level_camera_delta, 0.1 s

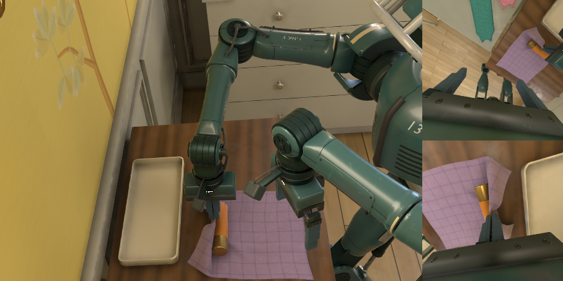R -92 1028 816, -1 100 0, -100 -1 4, 2. L 74 803 619, 0 100 0, -33 0 94, 110. Base. Camera 1103, -7 69 72, 100 10 0

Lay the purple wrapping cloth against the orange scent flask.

R539508498500500499502 L500500500 B500500500
